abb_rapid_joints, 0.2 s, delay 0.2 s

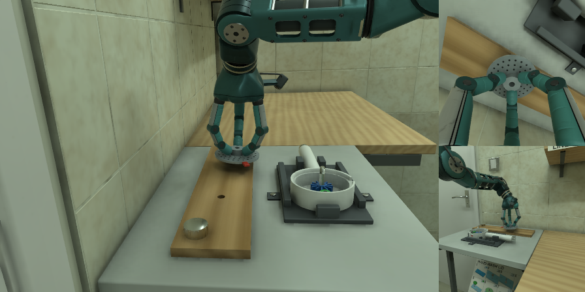R joints -5 25 66 -40 -81 -96, 549 -33 857, 6 0 -100, -26 97 -2, 23, tips 0 -19 152, 17 10 152, -18 10 152. Torso joints 778. Base. Camera 358 556 1064, 34 -89 -31, -94 -35 -4
MoveAbsJ [-4.7,24.9,66.1,-40.2,-81.5,-96.3], vmax, fine, tool0;
g_MoveTo 22.8;
Set_thumb [0.0,-19.3,151.8];
Set_index [16.9,9.8,151.9];
Set_middle [-17.5,10.1,151.6];
Set_torso [777.9];
Set_base [0.0,0.0,0.0];

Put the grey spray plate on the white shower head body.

MoveAbsJ [-9.3,2.7,101.5,-41.3,-70.4,-107.4], vmax, fine, tool0;
g_MoveTo 8.0;
Set_thumb [0.0,-11.5,148.6];
Set_index [6.8,4.3,146.8];
Set_middle [-7.2,4.5,146.5];
